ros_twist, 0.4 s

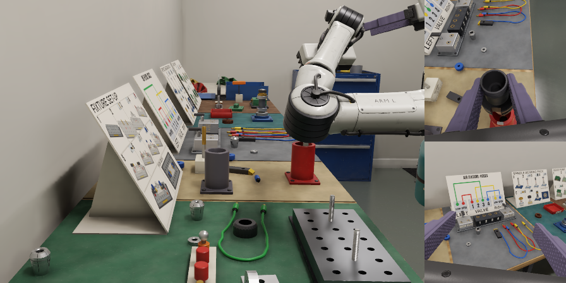R 321 -356 422, 96 0 -29, -3 -100 -8, 128. L 429 -7 253, 46 -61 -65, -80 -61 0, 39. Base. Camera 129 1167 380, 43 -87 -22, -89 -45 1

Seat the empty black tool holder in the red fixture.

right_twist: {linear: {x: 0.000, y: 0.000, z: 0.000}, angular: {x: 0.00, y: 0.00, z: 0.00}}
right_gripper: {position: 0.128}
left_twist: {linear: {x: 0.005, y: -0.003, z: -0.116}, angular: {x: 0.01, y: 0.01, z: -0.02}}
left_gripper: {position: 0.000}
cmd_vel: {linear: {x: 0.000, y: 0.000}, angular: {z: 0.000}}
